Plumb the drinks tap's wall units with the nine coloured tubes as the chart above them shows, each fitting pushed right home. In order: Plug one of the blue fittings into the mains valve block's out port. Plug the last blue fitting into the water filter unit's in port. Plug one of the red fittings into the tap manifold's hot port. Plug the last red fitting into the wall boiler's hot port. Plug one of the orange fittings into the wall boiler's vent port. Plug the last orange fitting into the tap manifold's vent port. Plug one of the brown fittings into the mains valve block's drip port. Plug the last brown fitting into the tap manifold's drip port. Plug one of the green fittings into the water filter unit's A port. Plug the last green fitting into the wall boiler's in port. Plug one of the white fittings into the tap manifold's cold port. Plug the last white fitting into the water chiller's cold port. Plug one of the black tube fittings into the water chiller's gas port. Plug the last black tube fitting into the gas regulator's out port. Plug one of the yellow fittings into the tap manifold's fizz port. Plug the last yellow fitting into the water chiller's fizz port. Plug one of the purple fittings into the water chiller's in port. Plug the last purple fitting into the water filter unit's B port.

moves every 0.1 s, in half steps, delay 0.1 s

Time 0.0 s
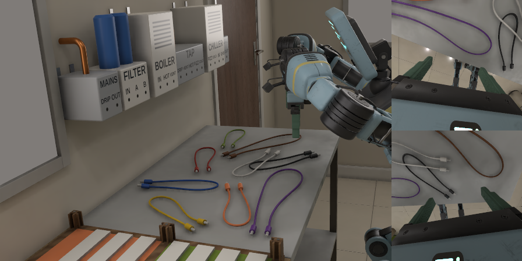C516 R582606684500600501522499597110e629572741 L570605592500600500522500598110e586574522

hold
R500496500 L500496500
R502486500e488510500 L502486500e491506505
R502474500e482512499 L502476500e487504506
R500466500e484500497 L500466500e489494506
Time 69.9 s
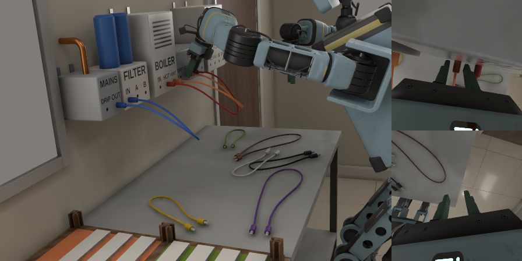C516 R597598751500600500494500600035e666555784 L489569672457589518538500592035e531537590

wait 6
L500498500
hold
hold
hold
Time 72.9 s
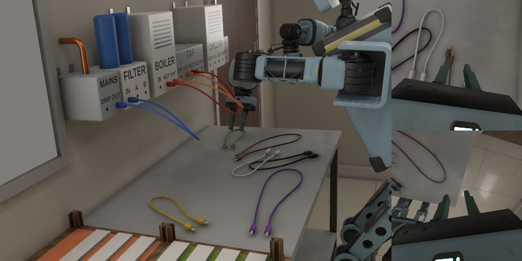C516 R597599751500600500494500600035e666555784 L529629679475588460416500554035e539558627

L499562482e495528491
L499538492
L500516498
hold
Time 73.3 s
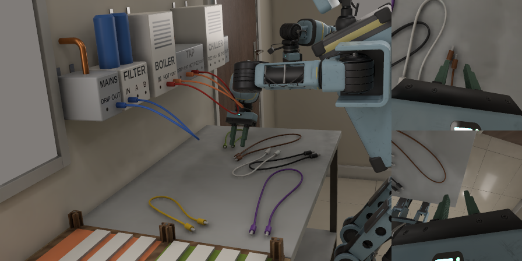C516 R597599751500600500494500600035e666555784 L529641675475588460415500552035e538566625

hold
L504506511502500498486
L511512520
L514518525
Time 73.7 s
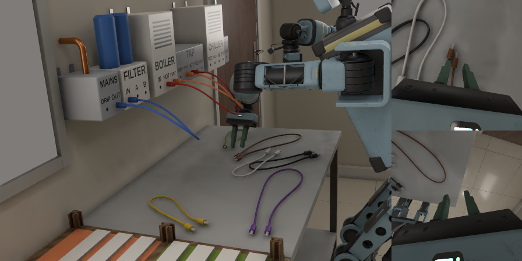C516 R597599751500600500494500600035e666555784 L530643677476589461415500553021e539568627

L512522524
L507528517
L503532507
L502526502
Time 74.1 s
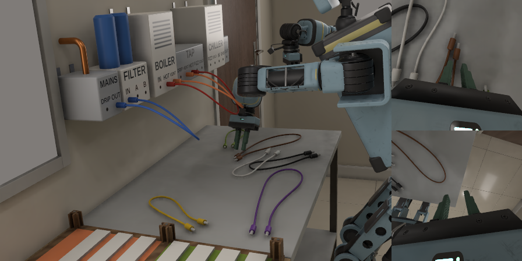C516 R597599751500600500494500600035e666555784 L532647681476589461415500552021e541571630

L500516500502498500508
L501508494
L504504489500500500500
L499500484
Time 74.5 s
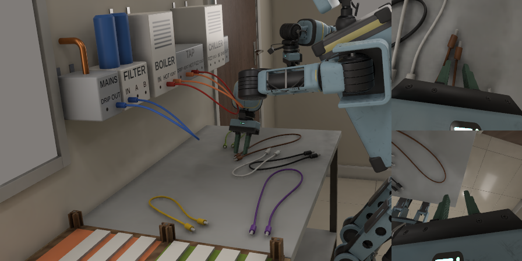C516 R597599751500600500494500600035e666555784 L532651680476589461414500552029e542574630

L491500482
L485500479
L486500477e489490482
L491500484
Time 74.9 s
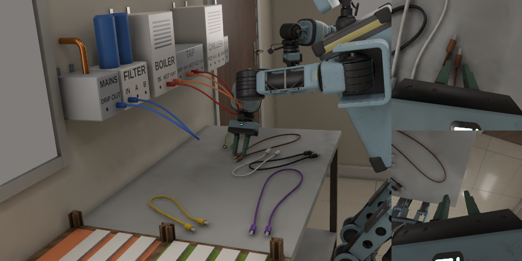C516 R597598751500600500494500600035e666555784 L530651675476589461415500552029e539572626

L494500489
hold
hold
L498500500500500500471
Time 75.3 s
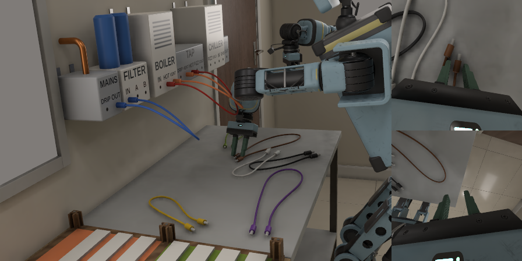C516 R597599751500600500494500600035e666555784 L529651674476589461415500552029e538572625

hold
L500500500
hold
hold
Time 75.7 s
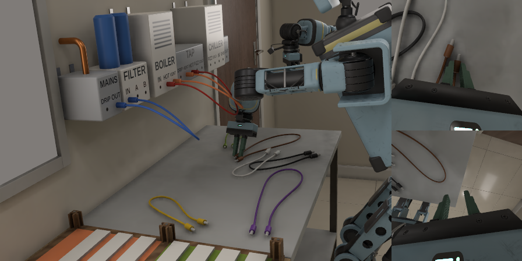C516 R597599751500600500494500600035e666555784 L529651673476589461415500552015e538572625

hold
L504480501500502500500
L509460495500504498500
L527446474505512497500
L547442451507522497500e470448440
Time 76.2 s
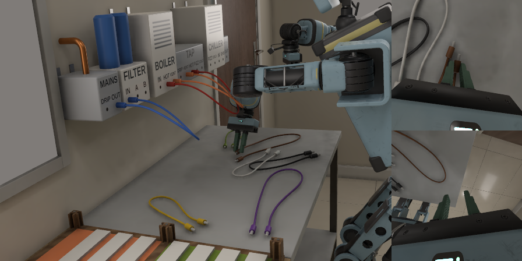C516 R597599751500600500494500600035e666555784 L531645673476589462416500554015e537569623

L553452428507528495500e469450423
L553470410506532491500e471464410
L537480395506536489500
L514482385508540489500
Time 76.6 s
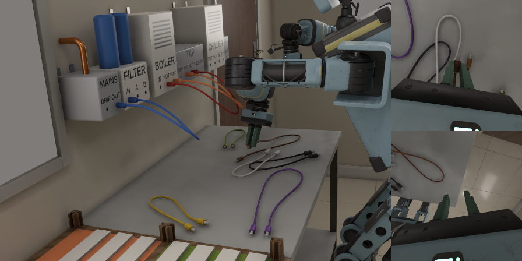C516 R597599751500600500494500600035e666555784 L542635653472593476433500575015e529558600

L496484375508540489500
L484484373506540489500e512478327
L479484376504540487500e535478327
L475484380502540486500e556486323
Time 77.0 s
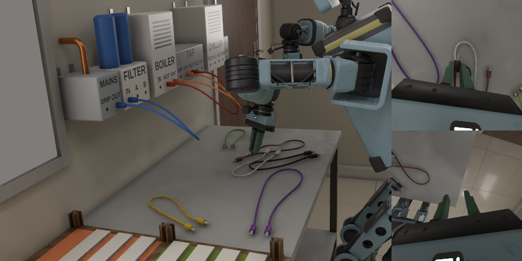C516 R597598751500600500494500600035e666555784 L540632629474596488456499590015e529555572

L470484381502538488500e577498327
L471482379502538488500e598508337
L473476375500540488500e618520352
L480470375498540486500
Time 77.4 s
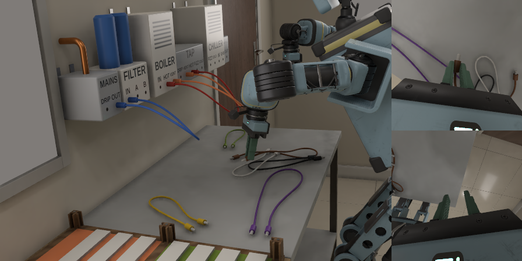C516 R597599751500600500494500600035e666555784 L535628603482598498484499599015e545554534

L487462376498540486500
L497454378497542485500
L508440384496542487500
L521430392494540487500
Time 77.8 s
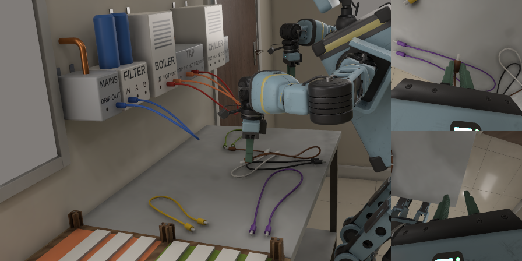C516 R597599751500600500494500600035e666555784 L533617573493600503520499598015e579565508

L532424408494534487500
L539424428495524491500
L535438449495514495500e536502490
L526458470e521488494
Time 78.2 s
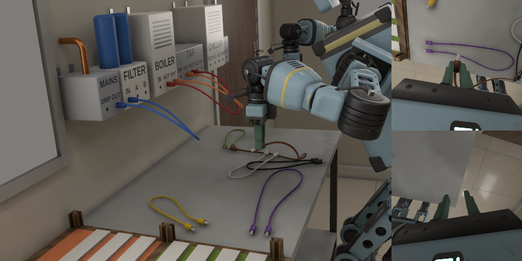C516 R597599751500600500494500600035e666555784 L541602557499600501538499593015e592570504

L513476484e511488496
L505490495
L500496500500500498500
hold
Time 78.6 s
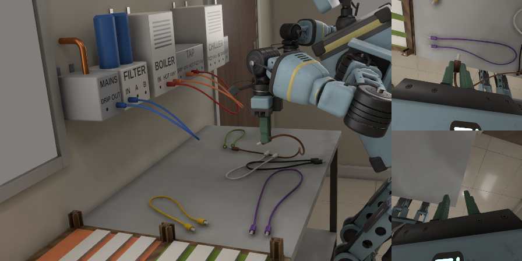C516 R597599751500600500494500600035e666555784 L542599555500600500538500592015e594568504

L500500500
B500500498
B499501489
B497503473
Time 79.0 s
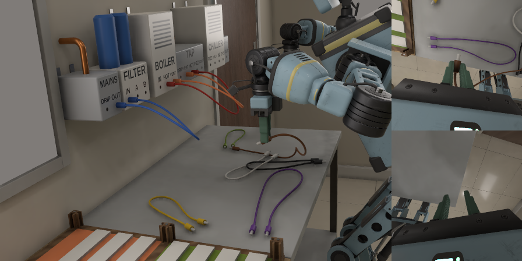C516 R598599752500600500495500600035e668555784 L541599556500600500540500592015e592568504

B496504457
B496505445
B495506437
B494506433
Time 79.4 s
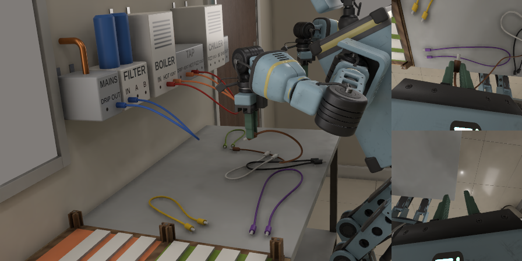C516 R615599755500600500509500600035e684555779 L532599569500600500551500586015e578568509

B494506433
B495506439
B496505449
B497504462
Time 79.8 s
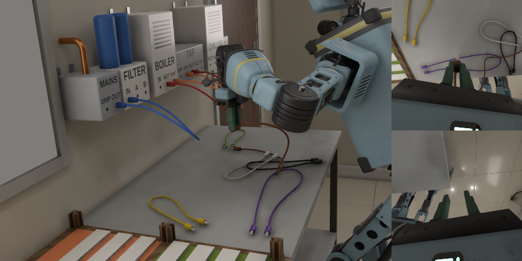C516 R642598756500600500530500596035e718555763 L522599592500600500568500573015e551568526

B498502478
hold
hold
hold
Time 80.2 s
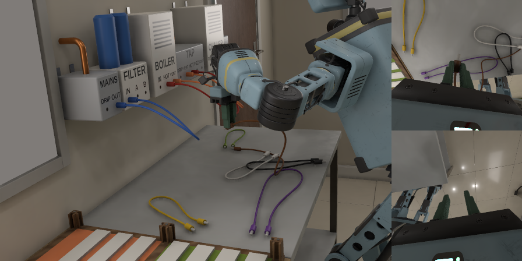C516 R647598755500600500533500594035e723555759 L520599596500600500571500570015e547568529

hold
hold
L489488492502498502500
L474474485505496505500e507490493
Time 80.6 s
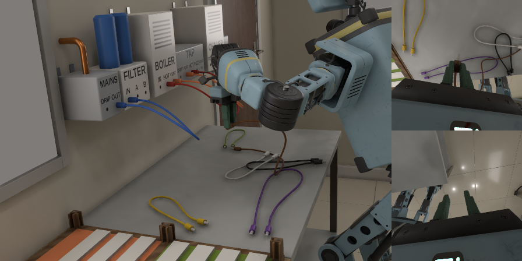C516 R646599756500600500533500594035e723555760 L519598595500600501571500571015e548568529

Re500502500 L454452474508490510500e516480489
L436436460512484514500
L426428450515480517500
L420430445515480519500
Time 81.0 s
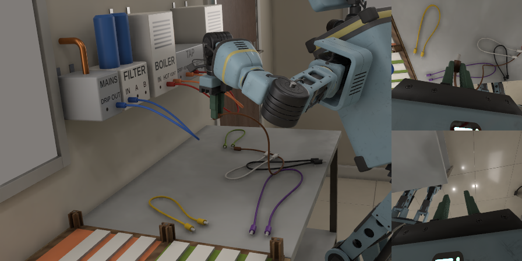C516 R646599756500600500533500594035e723555760 L506585587490599509563499578015e550566527

L417432439513480521500e525462486
L416438432512480522500e532448481
L413446418512478524500e527468484
L416464410512480524500e520496489
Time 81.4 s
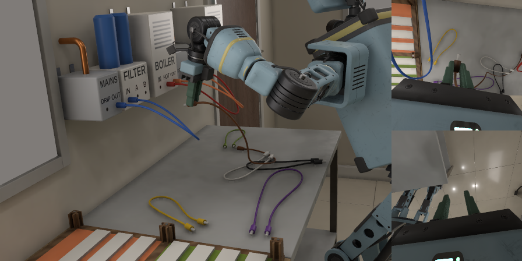C516 R646599756500600500533500594035e723556760 L490573575475596516551500586015e554560525

L417482408510482522500e511506494
L417488408509484520500
L412490413504488513500
L409496427
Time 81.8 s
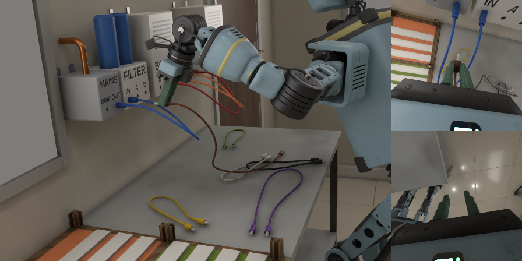C516 R646598756500600500533500594035e723556760 L472568555459589519540499592015e556560523

L409504466
L414510503
L438510517
L463506516500500502500
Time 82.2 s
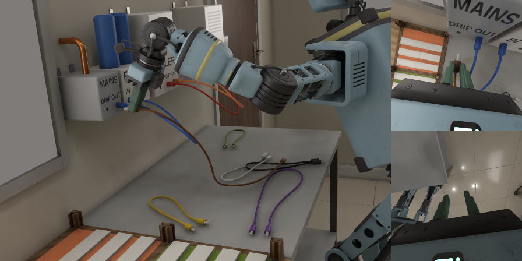C516 R646599756500600500533500594035e723556760 L453569549459589518539499592015e544558531

L484502509
L495502503
hold
hold
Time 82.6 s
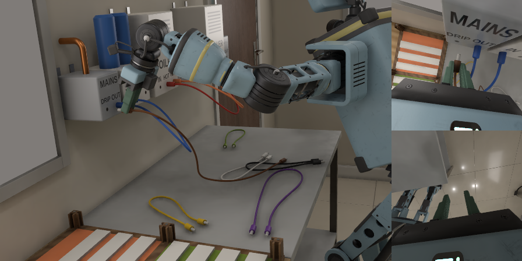C516 R646599756500600500533500594035e723556760 L450569550458589518539500592015e540558534

hold
hold
hold
hold
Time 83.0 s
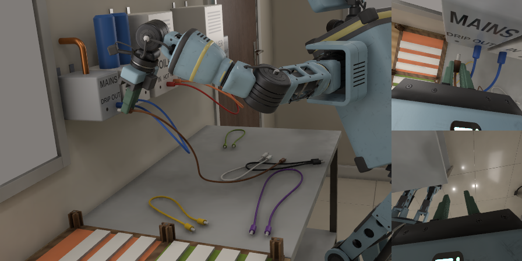C516 R646599756500600500533500594035e723556760 L450569551458589518539500592015e540558534

hold
hold
hold
hold
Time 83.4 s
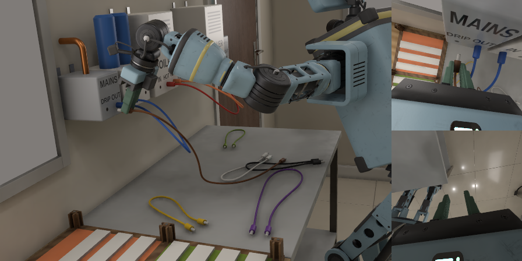C516 R646599756500600500533500594035e723556760 L450569551458589518539500592015e540558534

hold
hold
hold
hold
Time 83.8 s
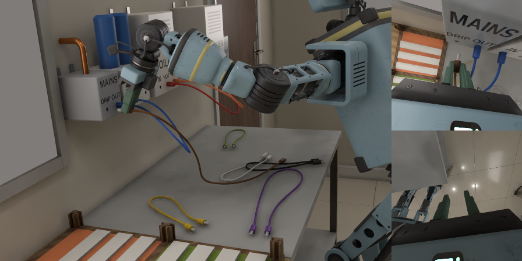C516 R646599756500600500533500594035e723556760 L450569551458589518539500592015e540558534

hold
hold
L480494497
L465492492500502500500
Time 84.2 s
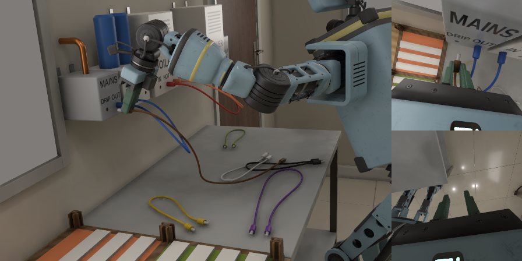C516 R647598756500600500533500594035e723556760 L448569550458589518539500592015e538557536

L467496500
L477500506
L483500507
L487500506
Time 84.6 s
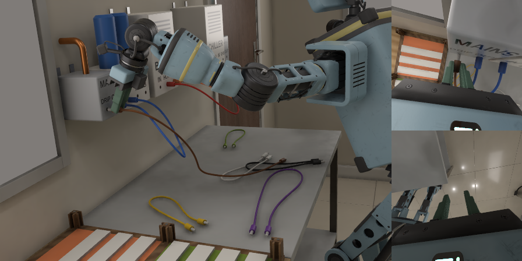C516 R646599756500600500533500594035e723556760 L443568550458589519540500592015e533557541

L491500503
L495500503
hold
hold
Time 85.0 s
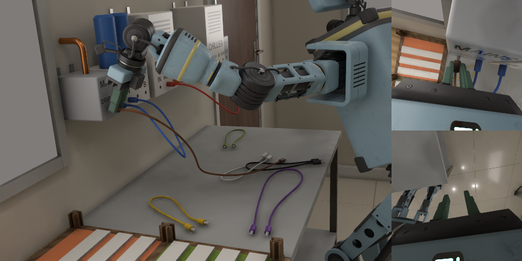C516 R647599756500600500533500594035e723556760 L442568551458589518540500592015e532557543

L491500505
L484500509
L480500511
L480500511500500502500
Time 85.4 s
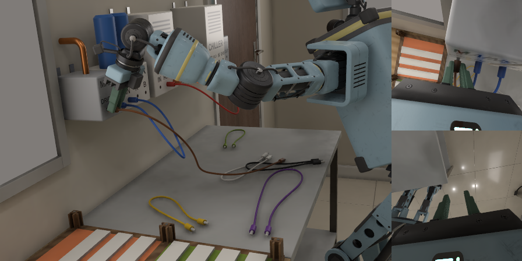C516 R647598755500600500533500594035e723556760 L440568551459589518540500592015e530557546

L478500510
L476502512
L476502512
hold
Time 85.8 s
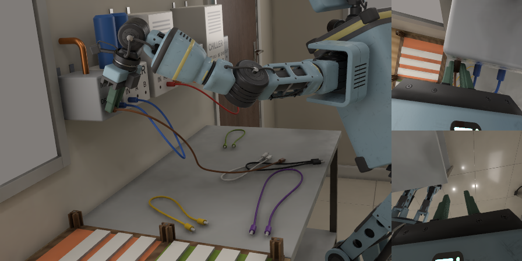C516 R647598755500600500533500594035e723556760 L439568552459590518539500592015e528556548

hold
hold
hold
L493500503
L502500498
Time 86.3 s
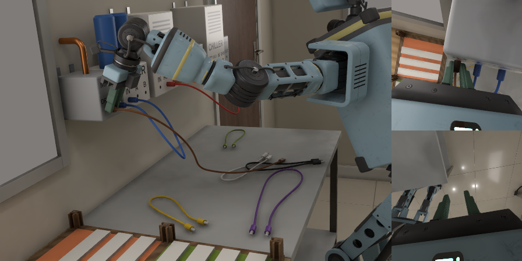C516 R647598755500600500533500594035e723556760 L439568552459589518539500592015e528557547

L504500499
hold
hold
L500498502500500500520
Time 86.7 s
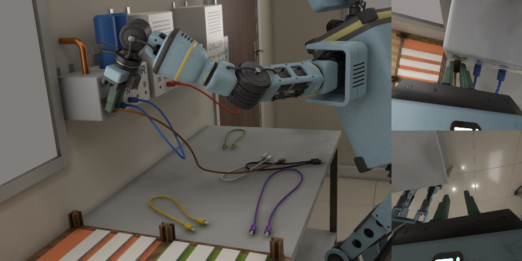C516 R646599756500600500533500594035e723556760 L439568552457589518539500592015e530557545

hold
L500500500
hold
hold
hold
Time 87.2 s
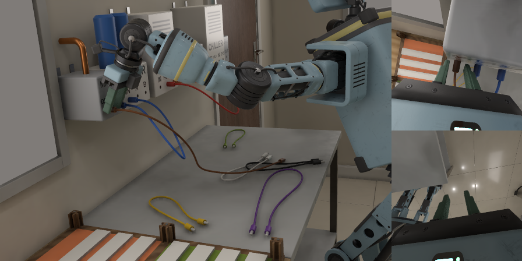C516 R646599756500600500533500594035e723556760 L439568552457589518539500592035e530557545

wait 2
L513488494
L530474489500502498500
L560464494499504496500
L583466511495508491500
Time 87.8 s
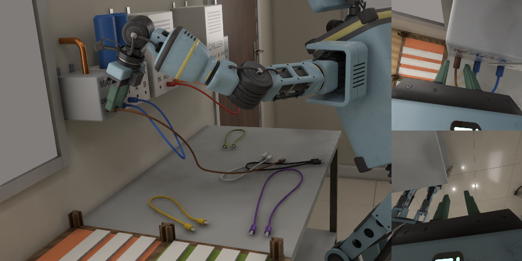C516 R646599756500600500533500594035e723556760 L444564551458589518540500592035e533557542

L589496546492512486500e538506460
L585530584491516482500e530510469
L584546600491518480500
L588544599491518480500
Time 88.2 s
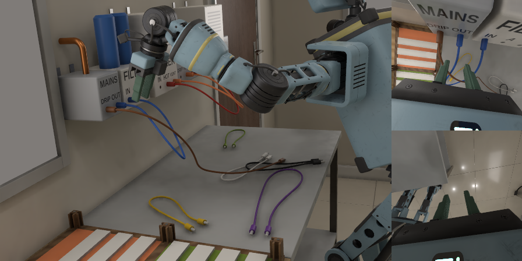C516 R647599756500600500533500594035e723556760 L463566563469594516549501587035e541558534

L598542590490518478500
L603540581489518480500
L608550568489518480500
L610562556487518479500e521502483
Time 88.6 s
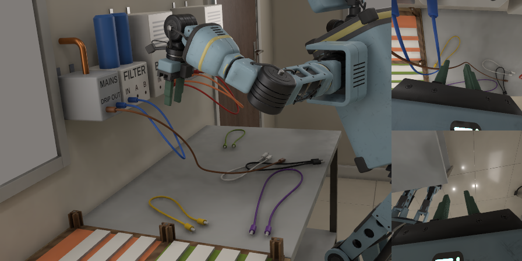C516 R646599756500600500533500594035e723556760 L485575581484598511560501580035e545558531

L609570548487518481500e521506483
L608574543489516484500e519504487
L597568537490512486500
L582560531494508489500
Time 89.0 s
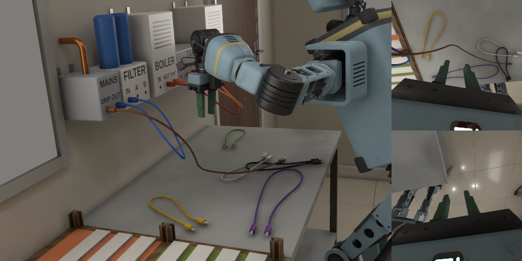C516 R646599756500600500533500594035e723556760 L506588590495600503568501573035e548559528

L557544522
L534526512500502498500
L517512505
L506504503
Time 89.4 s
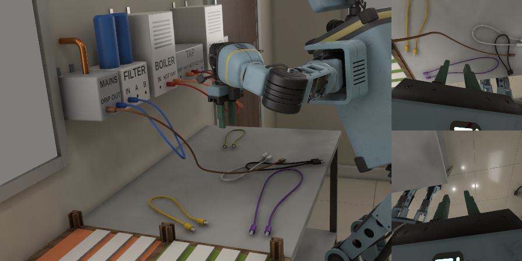C516 R646599756500600500533500594035e723556760 L519598595500600500571501570035e550558527

hold
hold
hold
B499495503
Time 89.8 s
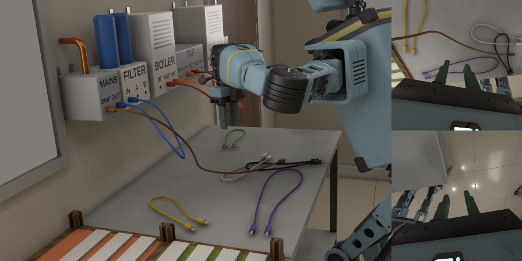C516 R646599756500600500533500594035e723556760 L520598595500600500571500570035e551558527

B497487508
B495478513
B495474516
B495474516
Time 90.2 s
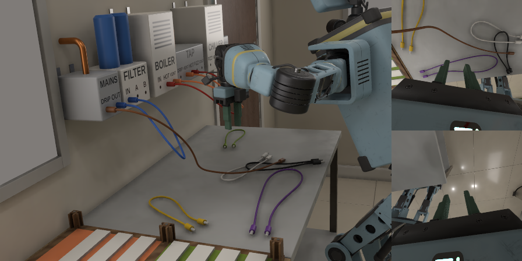C516 R648598759500600500530500595035e725556767 L526598595500600500569500572035e561558528

B495478513
B497486508
hold
hold
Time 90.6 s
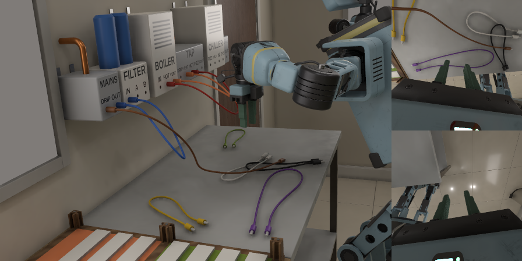C516 R652599764500600500527500596035e727556773 L535598596500600500567500575035e570558529

hold
hold
hold
hold
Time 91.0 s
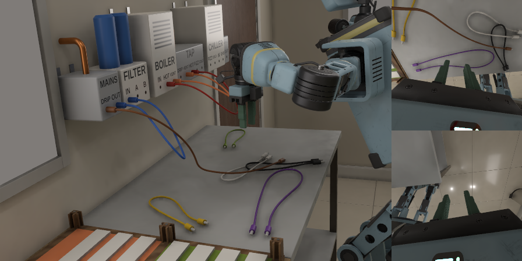C516 R651599763500600500527500596035e727556772 L534598595500600500567500574035e569558529

hold
L498504500
L499516506502506500500
L497534516504514503500
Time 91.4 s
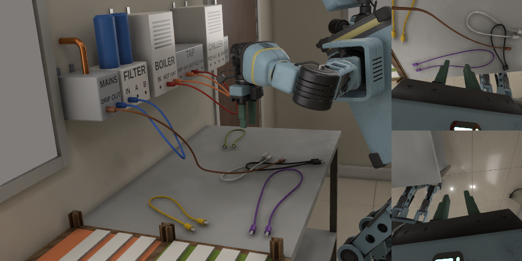C516 R651599763500600500527500596035e727556772 L534599596500600500567500574035e569558529

L493560529505530507500
L493582541507544507500
L499592553511552508500
L507592562513556506500
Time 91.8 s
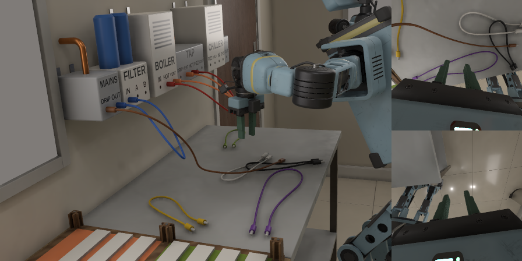C516 R651599763500600500527500596035e727556772 L533611602497600504581500559035e567558530

L520586571513556506500
L529580578515556505500
L542566585516556503500
L551554588516556503500
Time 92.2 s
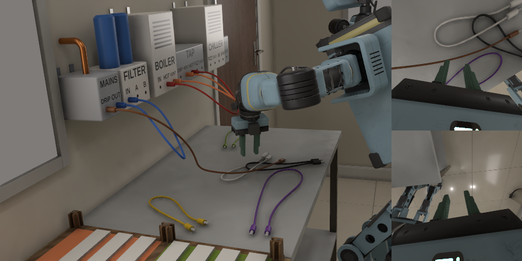C516 R651599763500600500527500596035e727556772 L537630616497599515598500520035e559560536

L561542592514556500500
L567532591514556498500
L571524590515556497500e443528569
L574516584513554494500e446528574
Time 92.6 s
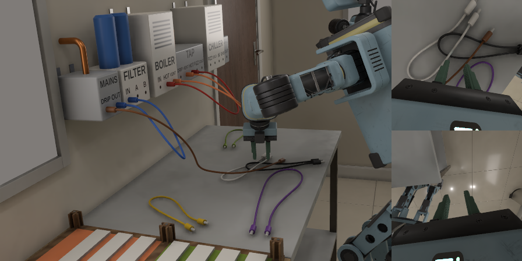C516 R651599763500600500527500596035e727556772 L550640636506597525597500477035e546567548

L571498569513548496500
L570488551509538495500
L549492531507524497500
L528506515503512496500
